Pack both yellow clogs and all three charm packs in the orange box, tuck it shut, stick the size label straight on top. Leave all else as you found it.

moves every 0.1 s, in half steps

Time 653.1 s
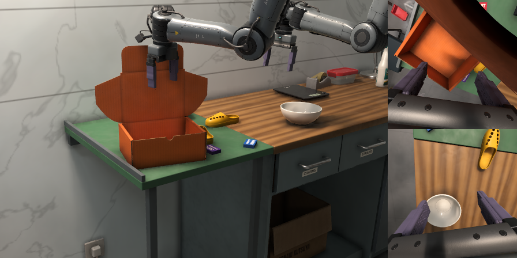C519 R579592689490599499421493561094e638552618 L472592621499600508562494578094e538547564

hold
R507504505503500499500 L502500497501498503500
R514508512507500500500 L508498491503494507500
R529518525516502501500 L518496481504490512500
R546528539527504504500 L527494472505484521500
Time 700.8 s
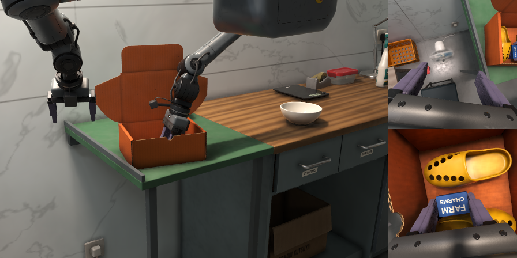C519 R474646603468594488464500593058e545541655 L413604559491588546598500519094e423512458

hold
hold
R498498499
R498486499
R500468500
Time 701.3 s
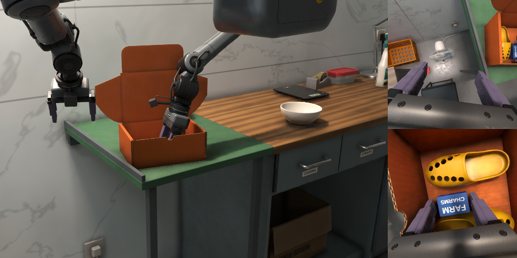C519 R474645603468594488464500593067e545541655 L413604559491588546598500519094e423512458

R501440503
R502416501
R503406502500502500500e501448527
R513412506
R538436519500504500500
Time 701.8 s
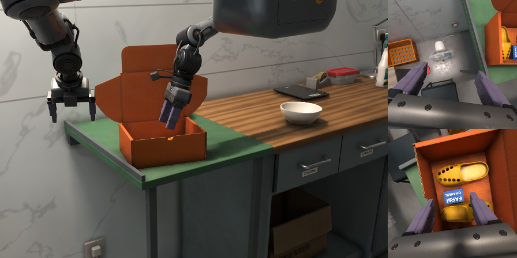C519 R476621605467594488465500594067e547529662 L413604559491588546598500519094e424512458

R562462531500508500515
R582484540500512500500
R593496545500512500500
R596502547499512502500
R596502547499512502500
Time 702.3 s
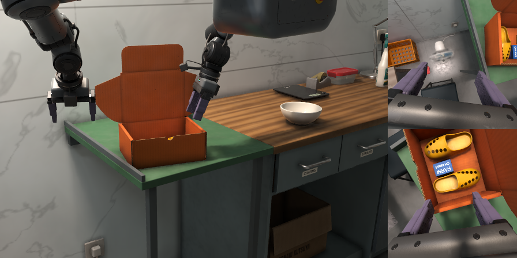C519 R497618615466594492475499597076e571525671 L413604559491588546598500519094e424512458

R596502547500514500500
R595502549500514500500e621476504
R592500549499512502500e625468495
R588500552501512503500
R574502554502512501500
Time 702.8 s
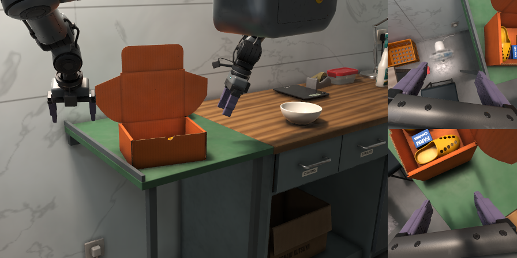C519 R525618629463593497488499599082e605518670 L413604559491588546598500519094e424512458

R555500560500512500500
R532500573499514502500
R513500582501514503500
R490500588502512501500
R474500594500512500500
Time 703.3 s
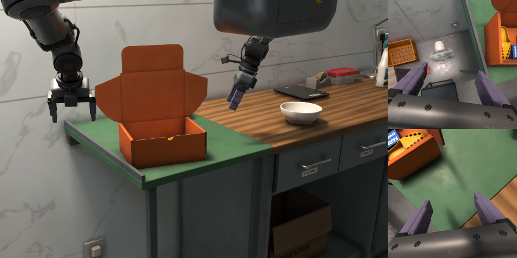C519 R530618651462593501500499600082e619513665 L413604559491588546598500519094e424512458

R463500599499514502500
R460500596501514503500e464498514
R453502585502512501500
R445504572502512501500
R437510552500514500500
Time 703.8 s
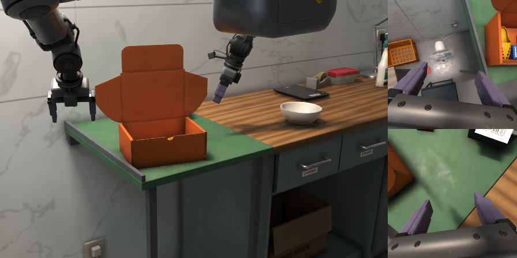C519 R517619674461592506513499599082e609513669 L413604559491588546598500519094e423512458

R428514533499514502500
R418520509501512503500
R412522493502512501500
R406524481502514501500
R401526475502514501500e402528498
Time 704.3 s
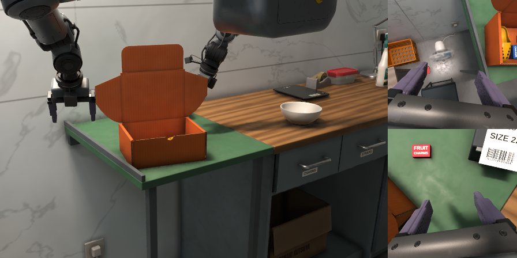C519 R494625675461592511525500597082e587520672 L413604559491588546598501519094e423512458

R401528470502512501500e398528490
R400524472501512503500
R402524473499512502500
R403526472500514500500
R405524473502514501500
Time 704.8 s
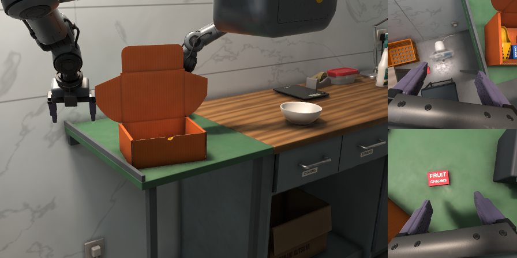C519 R466632667462591515537500593082e560529667 L413604559491588546598500519094e423512458

R412524476501510503500
R437518483501508503500
R461510490
R483504496
hold
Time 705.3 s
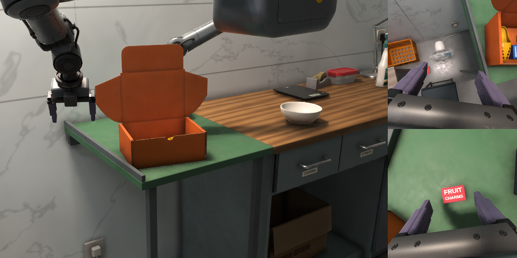C519 R453636664462591517542500591082e545534659 L413604559491588546598500519094e423512458

R502500501500502500500
hold
R500500500500500500500
R498502499
R496512502
R492526504
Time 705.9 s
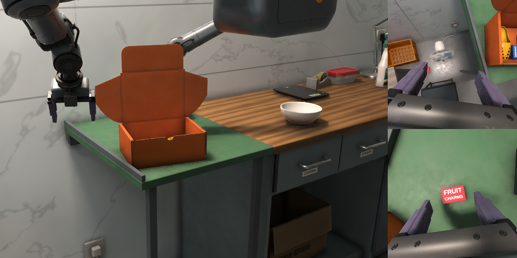C519 R453637664462591518542500591082e544535658 L413604559491588546598500519094e423512458

R485546507
R482562509500500500468
R484554506
R489534505
R495516504
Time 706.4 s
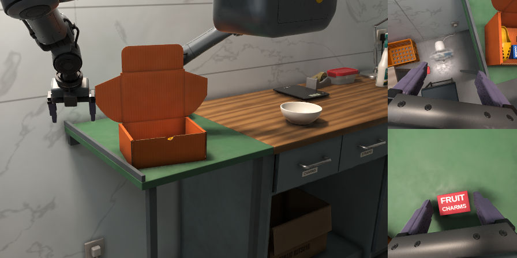C519 R449649666462591517542500591080e537542649 L413604559491588546598501519094e423512458

hold
hold
hold
hold
R502498501
R502482501
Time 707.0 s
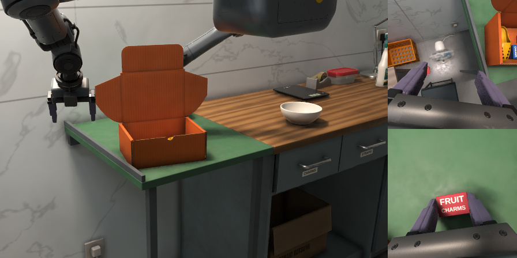C519 R449650666462591518542500591058e537542649 L413604559491588546598500519094e423512458

R506464502
R532454510500496500500
R563454515500492500500
R588460520500490500500
R597464521500488500500
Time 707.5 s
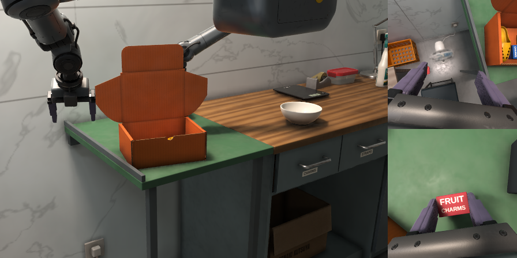C519 R459640668461591517539500592058e552534662 L413604559491588546598500519094e424512458

R601466524498486499500
R601466524498486499500
R601466524498486499500e599456532
R601466524500486500500e598454524
R603466523500488500500
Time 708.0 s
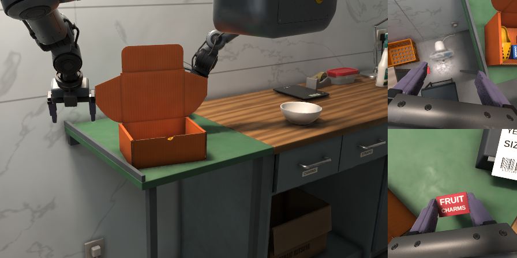C519 R489629675459591511525500597058e580523672 L413604559491588546598500519094e424512458

R600466521498488499500
R596468513498486499500
R590472500500486500500
R581478481500488500500
R571484461500488500500
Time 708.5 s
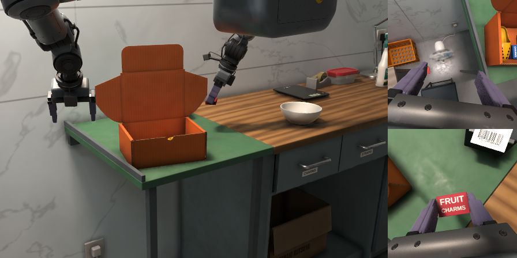C519 R515621675458591506514500599058e606514670 L413604559491588546598500519094e423512458

R559490439500486500500
R552494422500486500500
R546498410500488500500
R541500399498488499500
R531500400497486501500
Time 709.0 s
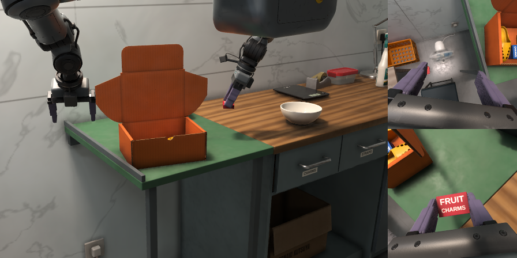C519 R528619656458591502502499600058e620513665 L413604559491588546598500519094e423512458

R518500403499486502500e505504496
R499502414500488500500
R476500422500488500500
R451500430498486499500
R432500436498486499500
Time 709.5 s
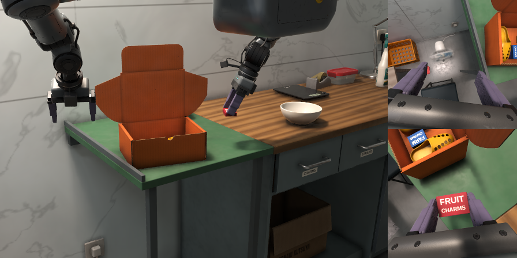C519 R526619630458591495488500599058e612517667 L413604559491588546598500519094e423512458

R414500445500488500500e387530526
R406500449500488500500e374524520
R402500452500486500500
R401498450500486500500
R401498450500488500500
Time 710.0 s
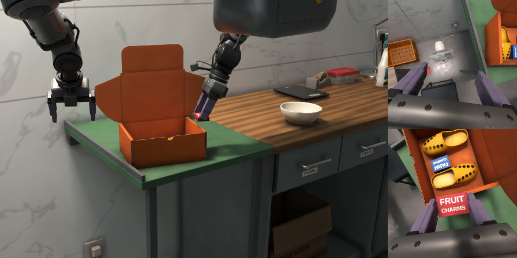C519 R500619616459591490476500597058e579524671 L413604559491588546598501519094e423512458

R402500452500488500500
R405500451500488500500
R412500456500488500500
R435498467500490500500e429500475
R460498480
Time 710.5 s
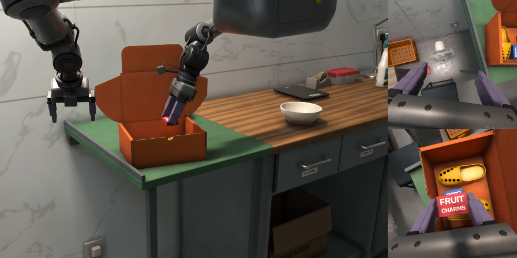C519 R476619604461591485465501594058e552528665 L413604559491588546598501519094e423512458

R483500493502498501500
hold
R500500500
hold
R500502500 L499500502
R500516500 L501500513500504500500
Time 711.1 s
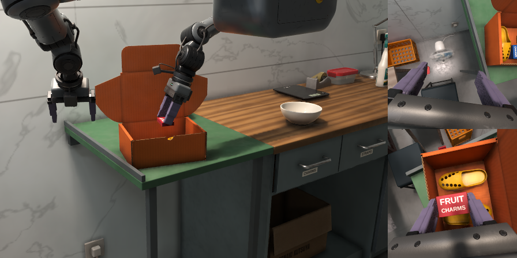C519 R473619603461591485465500594058e550528664 L413604559491588546598500519094e423512458

R500532500 L505500528500510500478
R500552500 L508500552501516498500
R500570500 L510502573503524499500
R499576502 L513502590502528501500
R502570501 L514500595503530499500
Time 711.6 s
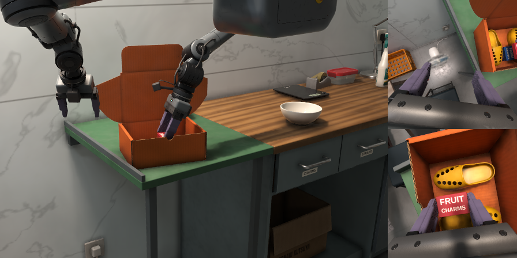C519 R473634603461591485465500594058e550536660 L415605574499588548600500501075e418517471

R502550501 L512500598503532499500
R500530500499500502510 L513502594502532501500
R500512500500500500509 L513500590502530501500
R500502500500500500500 L513502580501526498500
L508502559501518498500
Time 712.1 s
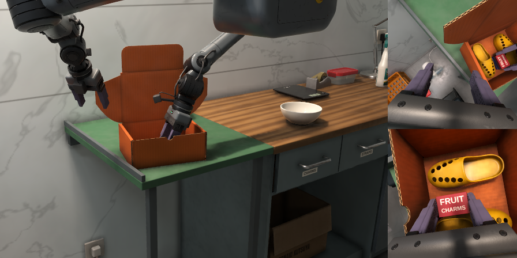C519 R473642603460591485465500594058e550540658 L419605600514587548596500472072e414523495

R500498500 L505500535502512501500
R501486498 L503500514
R500468500
R499442502
R502420501 L500500500
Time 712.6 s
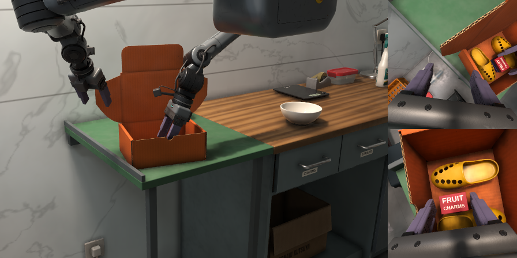C519 R473637603460591485465500594067e550537660 L420605604516587547594500467072e414523500

R508412503500504500500
R519420508500510500505e515456525
R539440515500518500500
R556462522501526503500
R569476526501532503500
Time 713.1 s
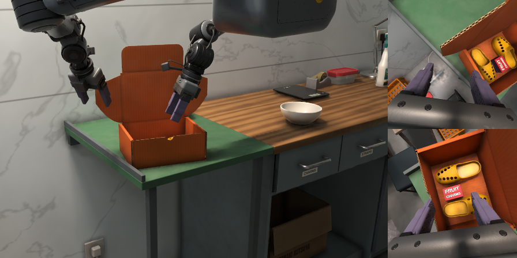C519 R481616606457590491477499597072e558527667 L420605604516586548595500467072e414523500

R574482530501536503500
R570482536499536504500
R564482542499536504500
R558484550501536503500
R551484557501536503500e566480510
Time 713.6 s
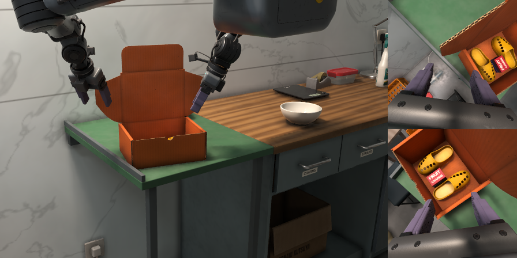C519 R498611615454589504508499600072e579526671 L420605604516586548595500467072e414523500

R546482566501536503500e568474508
R540482572501536503500e567478505
R535484573501534503500e563478500 Le496494502
R531484568501530503500e556478497
R522488552501522503500e541480497
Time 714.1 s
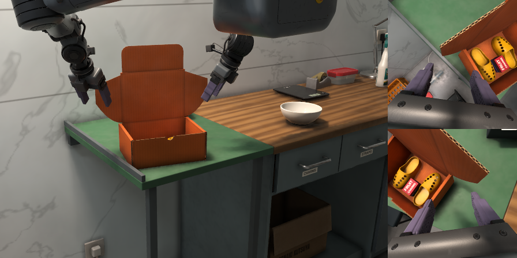C519 R510606634455587520540500591072e597519671 L420605604516587548594500467072e413522500

R516494530502514501500
R508498513502508501500
hold
R500500500
hold
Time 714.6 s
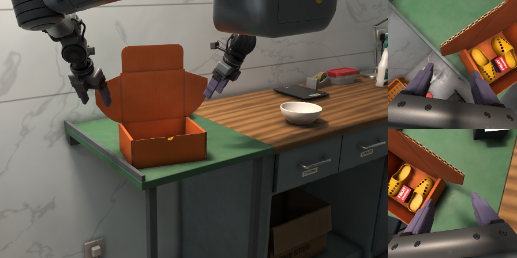C519 R513605640456586525549500587072e600518671 L420605604516587548595500467072e413522500

R497500501
R492500504 L502500508
R484500509 L506500519
R469500517 L510498534
R455498522 L515498545
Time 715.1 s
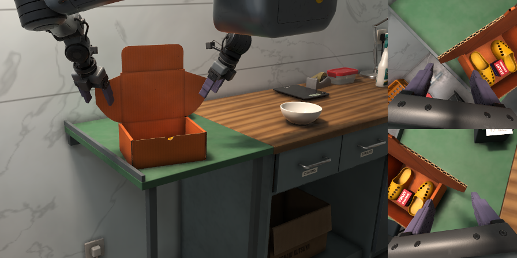C519 R510605642456586525549500587072e597518672 L422605608516587547595500467072e414523504

R450498523 L519500550501500498500
R455500515 L522500542504500498500
R471500489 L527502514512500496500
R491500464 L530504484522500493500
R501502450 L535506463526500491500
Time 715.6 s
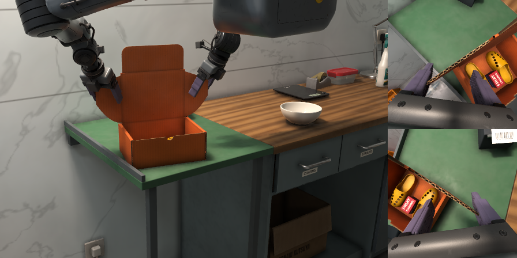C519 R501605642457587525549499587073e587519673 L428605615518581555595501468073e415526505

R496500443 L543506462530502489500
R488500443 L551508469534504487500
R487500449e440512495 L552508478534502487480
R488498455498496499500 L544506482530496489500
R486498464498494499500 L537504489523488492500
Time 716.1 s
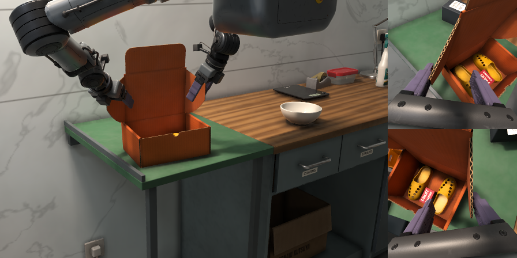C519 R498605628457587524548500588072e573523671 L439606606523559577596501471073e419533485

R489498473499490502500 L524502500513478495500
R493500483500488500500 L514500507507470497500
R494498488500486500500 L510500510503466499471
R492498487502486501500 L507500507502464501468
R494498488500486500500 L507500507500464500500
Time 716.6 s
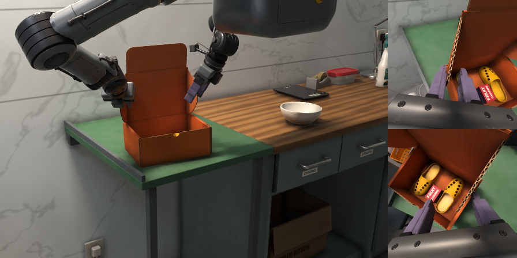C519 R497605624454587520539499592072e571524671 L441606608503556583600500497025e423539481

R492500487499486502500 L505500506500464500475
R490498493499488502500 L505500506500464500500
R491500492500488500500 L507502505500464500500
R489498492500486500500 L503502502500464500500
R490498493500488500500 L503502502500466500500
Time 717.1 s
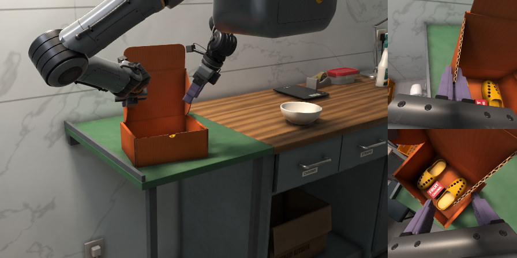C519 R494605621452587513527500596072e572523671 L443606609473556578594500533007e427548484

R492500497500492500500 L503502502500474500500
R495500497500494500500 L503502499500484500500
hold
L500500500499498502500
hold
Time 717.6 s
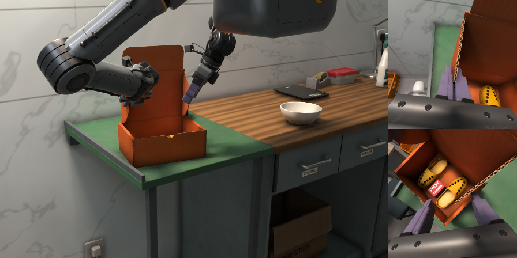C519 R493605621452587512524500597072e572523671 L443606609465556575590500543007e430553487

hold
R503506495499496502500 L505506496508500503500
R505512489499494502500 L508514491517498507500e512514501
R513518482500494500500 L513520485525498510500e521524498
R512522479502494501500 L511526481530500513500
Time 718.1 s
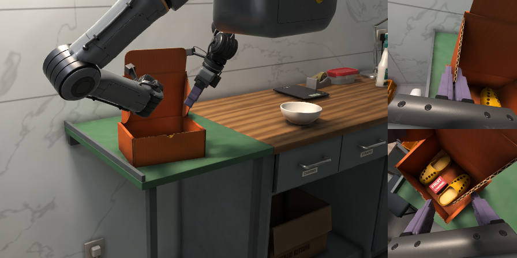C519 R494607618451587510521500598072e574525671 L444608607462545581590499544007e433556487

R512528476 L510530478533502516500
R510528478 L509530477532504517500
R507524483 L507524483524504514500
R506516487 L506518487518504510500
R517508493498496499500 L506510495509504504500
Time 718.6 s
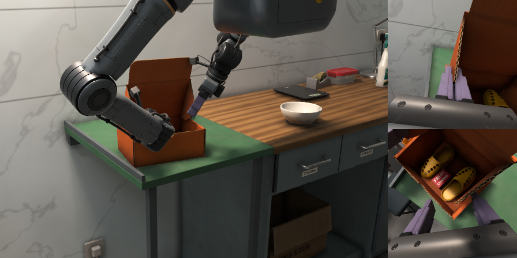C519 R497614613450586510519499598072e575530669 L446615602460516590591500541007e441564486

R533502498500494500500
R558496501502488501500
R575490504502482501491
R552470519503480502500e579454509
R512448535503480502500 L501502498
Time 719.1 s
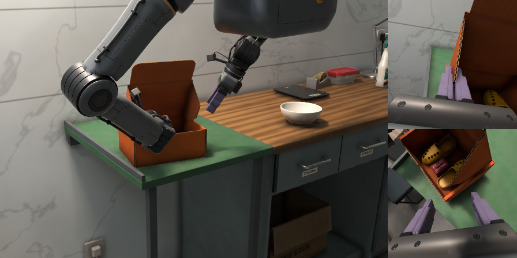C519 R511609616448585505505497600072e593524671 L446615602460515590592500540007e441564486

R479432548503480502500
R466424556503480502500
R459422559506480502500
R457420558506480502500
R455422554503480502500
